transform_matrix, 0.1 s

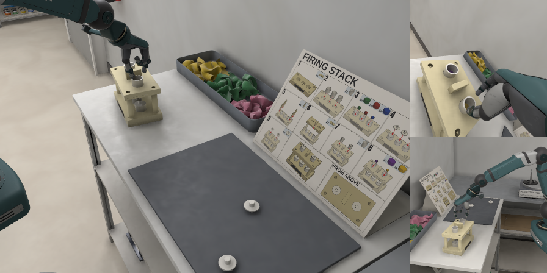R 591 4 162, 0 0 -100, 100 -2 0, 18, tips 15 24 125, 16 71 126, 6 43 72. Base. Camera -92 -845 688, 62 52 -59, 65 -76 0
matrix: 0.020 1.000 0.005 0.591 1.000 -0.020 -0.001 0.004 -0.001 0.005 -1.000 0.162; gripper: 0.018; thumb: 0.015 0.024 0.125; index: 0.016 0.071 0.126; middle: 0.006 0.043 0.072
base: 0.000 0.000 0.000

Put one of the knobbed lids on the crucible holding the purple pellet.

matrix: 0.029 1.000 0.004 0.620 1.000 -0.029 -0.001 -0.002 0.000 0.004 -1.000 0.174; gripper: 0.019; thumb: 0.015 0.023 0.124; index: 0.015 0.070 0.126; middle: 0.006 0.043 0.074
